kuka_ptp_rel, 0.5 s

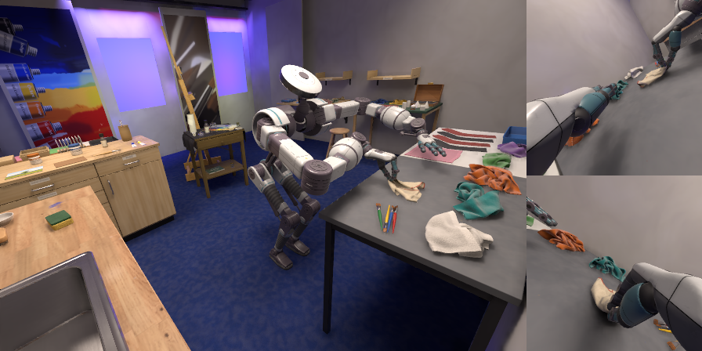R joints 113 21 -89 127 18 -104 95, 655 113 849, 39 4 -92, 92 0 39, 0, tips 20 48 154, 29 64 155, 6 61 154. L joints 141 89 -117 102 145 -33 -68, 700 465 838, 30 -30 -90, -64 63 -43, 35, tips 73 -128 92, 38 -177 119, 6 -189 126. Torso joints 279. Base. Camera 1107 -1068 1407, -72 57 -41, 65 76 -8

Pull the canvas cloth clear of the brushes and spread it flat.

R: PTP_REL {A1 -0.78, A2 -0.65, A3 -1.98, A4 1.69, A5 -3.12, A6 -2.20, A7 1.78}
L: GRIP(34.5)
